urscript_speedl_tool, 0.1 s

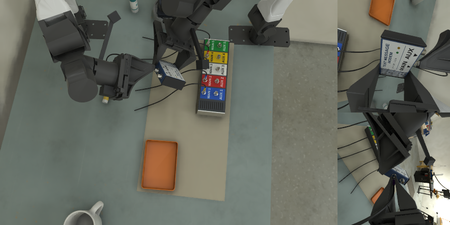R -52 714 331, 84 54 -2, 53 -83 -16, 7. L -15 761 349, -52 78 -36, -84 -54 5, 60. Camera 929, -1 96 29, 100 1 0

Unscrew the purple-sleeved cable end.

speedl(in_tool([-0.001, -0.006, 0.001, -0.02, 0.02, -2.17]), a=5) # right
rq_move(248) # right
speedl(in_tool([0.000, 0.000, 0.000, 0.00, 0.00, 0.00]), a=5) # left
rq_move(87) # left
